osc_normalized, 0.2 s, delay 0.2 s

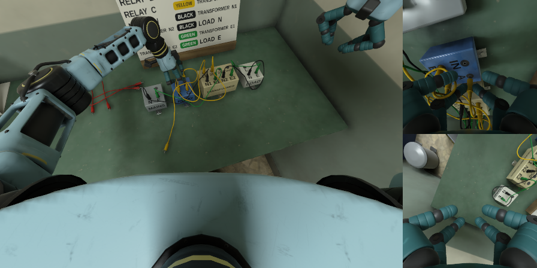R 459 -334 324, 0 0 -100, 68 73 0, 33, tips 19 -24 109, 19 24 109, -19 17 131, -19 -17 131. L 588 95 76, 0 -35 -94, 100 4 -1, 32, tips 19 24 109, 19 -24 109, -19 -11 129, -19 11 129. Base. Head 0 68. Camera 111 -1 593, 38 0 -93, 0 -100 0

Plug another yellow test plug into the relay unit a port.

[0.000, 0.000, 0.000, 0.000, 0.000, 0.000, 0.42, 0.000, 0.000, 0.000, 0.000, 0.000, 0.000, 0.000, 0.000, 0.000, 0.000, 0.000, 0.000, -0.005, -0.003, -0.018, 0.000, 0.000, 0.000, 0.43, 0.000, 0.000, 0.000, 0.000, 0.000, 0.000, 0.000, 0.000, 0.000, 0.000, 0.000, 0.000, 0.000, 0.000, 0.000, 0.000, 0.000]
